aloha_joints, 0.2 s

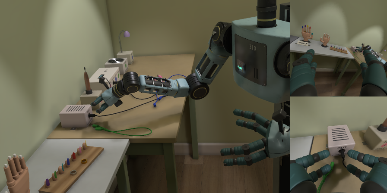R joints 16 23 -2 97 -13 -67 133, 610 -439 888, 68 -50 -54, -60 -80 0, 35, tips 19 -25 110, 19 25 110, -19 26 110, -19 -25 110. L joints -9 21 57 122 -71 88 -120, 385 366 1071, 71 -70 -7, -65 -69 32, 112, tips 19 66 131, 19 -66 131, -19 -66 131, -19 66 131. Torso joints 666. Base. Camera 785 1086 1528, -24 -90 -38, -95 30 -11
[-0.166, 0.360, 0.988, 2.126, -1.243, 1.537, -2.095, 1.00, 0.019, 0.066, 0.131, 0.019, -0.066, 0.131, -0.019, -0.066, 0.131, -0.019, 0.066, 0.131, 0.283, 0.407, -0.043, 1.690, -0.224, -1.174, 2.319, 0.31, 0.019, -0.025, 0.110, 0.019, 0.025, 0.110, -0.019, 0.026, 0.110, -0.019, -0.025, 0.110, 0.666, 0.000, 0.000, 0.000]

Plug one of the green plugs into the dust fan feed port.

[-0.166, 0.360, 0.989, 2.127, -1.241, 1.538, -2.095, 1.00, 0.019, 0.066, 0.131, 0.019, -0.066, 0.131, -0.019, -0.066, 0.131, -0.019, 0.066, 0.131, 0.417, 0.299, -0.113, 1.514, -0.434, -1.228, 2.464, 0.31, 0.019, -0.026, 0.110, 0.019, 0.025, 0.110, -0.019, 0.026, 0.110, -0.019, -0.026, 0.109, 0.666, 0.000, 0.000, 0.000]
